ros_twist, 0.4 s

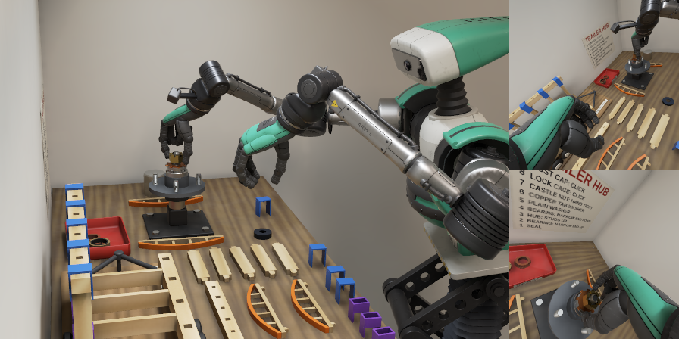R 667 -110 1036, 1 0 -100, 75 -66 0, 28, tips 15 17 124, 15 77 125, 7 43 72, -10 40 62, -21 39 57. L 469 263 1115, -7 -25 -97, -97 25 0, 22, tips 15 -28 125, 21 -65 126, 4 -65 125, -13 -66 122, -27 -68 109. Base. Camera 497 1538 1541, -1 -95 -31, -100 0 2

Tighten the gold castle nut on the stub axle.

right_twist: {linear: {x: 0.015, y: -0.007, z: 0.007}, angular: {x: 0.00, y: 0.00, z: 0.00}}
right_gripper: {position: 0.029}
right_thumb: {thumb_x: 0.000, thumb_y: 0.000, thumb_z: 0.000}
right_index: {index_x: 0.000, index_y: 0.000, index_z: 0.000}
right_middle: {middle_x: 0.000, middle_y: 0.000, middle_z: 0.000}
right_ring: {ring_x: 0.000, ring_y: -0.001, ring_z: 0.008}
right_little: {little_x: -0.001, little_y: -0.001, little_z: 0.005}
left_twist: {linear: {x: 0.000, y: 0.000, z: 0.000}, angular: {x: 0.00, y: 0.00, z: 0.00}}
left_gripper: {position: 0.022}
left_thumb: {thumb_x: 0.000, thumb_y: 0.000, thumb_z: 0.000}
left_index: {index_x: 0.000, index_y: 0.000, index_z: 0.000}
left_middle: {middle_x: 0.000, middle_y: 0.000, middle_z: 0.000}
left_ring: {ring_x: 0.000, ring_y: 0.000, ring_z: 0.000}
left_little: {little_x: 0.000, little_y: 0.000, little_z: 0.000}
cmd_vel: {linear: {x: 0.000, y: 0.000}, angular: {z: 0.000}}
